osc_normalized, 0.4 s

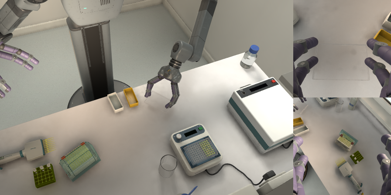R 420 -387 386, 60 50 -63, 77 -58 27, 151, tips 22 -87 176, 22 87 176, -22 87 176, -22 -87 176. L 509 160 64, 39 -57 -72, -83 -56 0, 96, tips 22 58 176, 22 -57 176, -22 -62 176, -22 61 176. Camera 1127 -255 1123, -50 28 -82, 41 91 6

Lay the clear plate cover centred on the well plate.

[-0.001, 0.000, 0.000, 0.000, 0.000, 0.000, -1.00, 0.000, 0.000, 0.000, 0.000, 0.000, 0.000, 0.000, 0.000, 0.000, 0.000, 0.000, 0.000, -0.001, 0.004, 0.063, 0.000, 0.000, 0.000, -0.27, 0.000, 0.000, 0.000, 0.000, 0.000, 0.000, 0.000, 0.022, -0.001, 0.000, -0.014, -0.002]
